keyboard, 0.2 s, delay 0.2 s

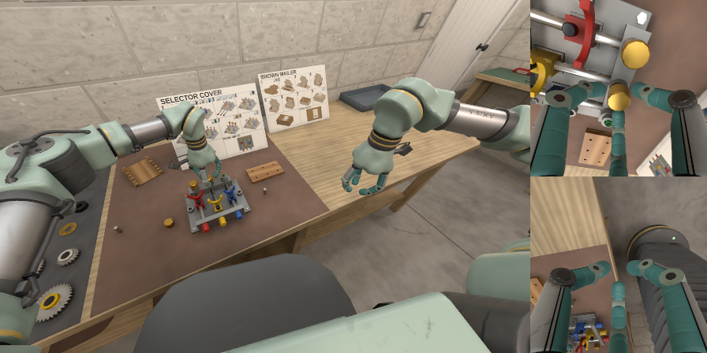R 261 388 329, 0 100 0, -27 0 -96, 24, tips 0 -20 147, 17 10 147, -17 10 147. L -210 479 447, 0 100 0, -95 0 31, 37, tips 0 26 146, 23 -13 147, -23 -13 146. Base. Head -12 46. Camera 1378, 0 72 69, 100 0 0

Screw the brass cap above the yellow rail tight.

L> q24 x8 thumb 0 -4 0 index -4 3 0 middle 3 2 0
